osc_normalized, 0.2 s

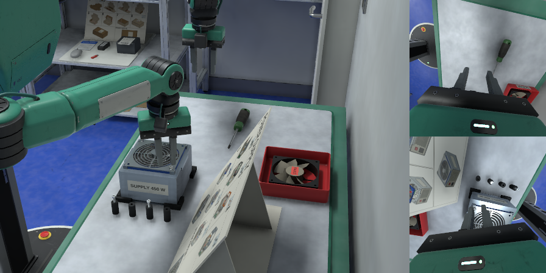R 552 -197 137, 1 1 -100, -91 -41 -1, 18. L 552 185 198, 0 0 -100, 100 0 0, 42. Base. Camera 860 -1146 795, -19 84 -52, 98 22 0

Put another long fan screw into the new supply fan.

[-0.028, -0.066, -0.022, -0.003, -0.002, 0.600, 0.68, 0.000, 0.000, 0.000, 0.000, 0.000, 0.000, 0.23, 0.000, 0.000, 0.000]
